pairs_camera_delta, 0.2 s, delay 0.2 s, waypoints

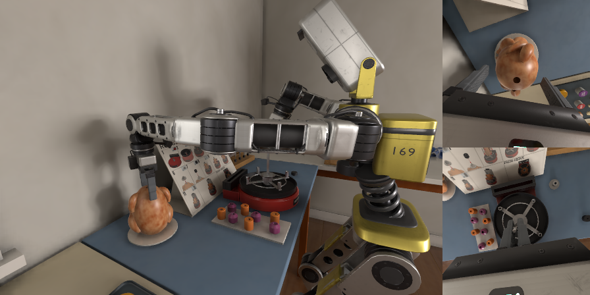R 188 -26 843, -32 85 42, 48 -23 84, 8. L -233 131 669, 4 97 25, 52 19 -83, 110. Base. Camera 435, -3 -97 -24

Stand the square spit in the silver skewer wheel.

R: position x=+0 y=-1 z=-1 rotation rx=+0.4 ry=+0.0 rz=+0.1 grip=-8 | L: position x=+1 y=+37 z=+8 rotation rx=+0.0 ry=+0.1 rz=+0.1 | base forward=+0 left=+0 turn_left=+0.0
